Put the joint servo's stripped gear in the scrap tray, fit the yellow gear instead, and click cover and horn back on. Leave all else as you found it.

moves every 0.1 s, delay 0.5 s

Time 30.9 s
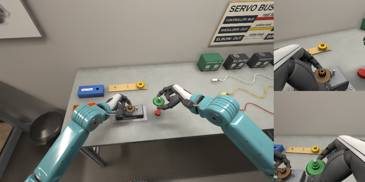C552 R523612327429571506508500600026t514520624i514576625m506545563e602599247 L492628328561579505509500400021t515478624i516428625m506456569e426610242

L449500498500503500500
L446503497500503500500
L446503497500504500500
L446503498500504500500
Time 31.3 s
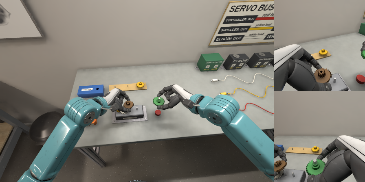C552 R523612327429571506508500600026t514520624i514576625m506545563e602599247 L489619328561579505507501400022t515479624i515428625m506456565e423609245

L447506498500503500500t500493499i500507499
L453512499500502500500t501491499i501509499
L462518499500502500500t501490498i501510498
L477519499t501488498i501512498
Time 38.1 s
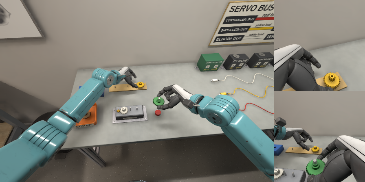C552 R523612327430571506508500600026t514520624i514576625m506545563e602599247 L499631372562579505509499400037t515489624i515418625m506457574e437591280

Le500499500
hold
Lt500496500i500503500
Lt500494500i500505500
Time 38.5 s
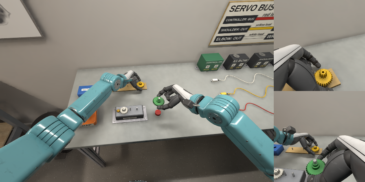C552 R523612327429571506508500600026t514520624i514576625m506545563e602599247 L504638372561579505508500400038t515489624i515417625m506457574e442589282

hold
Lt500496500i500505500
Lt500497500i500505500
Lt500497500i500505500
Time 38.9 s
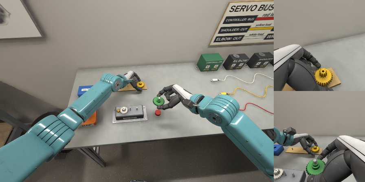C552 R523612327429571506508500600026t514520624i514576625m506545563e602599247 L504638372561579505508500400037t515489624i515417625m506457574e442589282

Lt500497500i500506500
Lt500496500i500501500
Li501506499m500500499
Lt501490499i502512498m500500497
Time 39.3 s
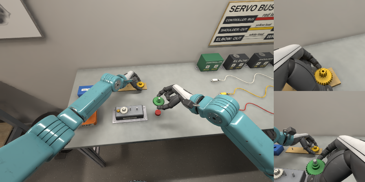C552 R523612327429571506508500600026t514520624i514576625m506545563e602599247 L504638372561579505508500400029t515483624i515423626m506457574e442589282

Lt501485497i502517496
Lm500500497
L500499499t501484497i501517496m500500497
L500493500m500500497
L500486500m500500497
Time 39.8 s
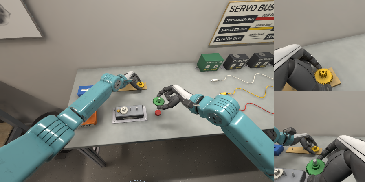C552 R523612327429571506508500600026t514520624i514576625m506545563e602599247 L504638372561579505508500400025t515481624i515426626m506456574e442589282

L500475500m500500497
L499467498
L497462490m500500497
L494463479500499500500
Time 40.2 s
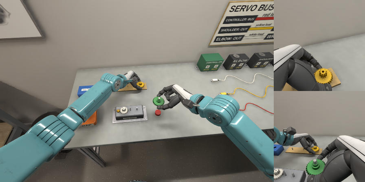C552 R523612327429571506508500600026t514520624i514576625m506545563e602599247 L504638372561579505508500400024t515480624i515427625m506456570e442589282

L490476466
L488491455m500499498
L487499450
L487501449500500499500e472518465
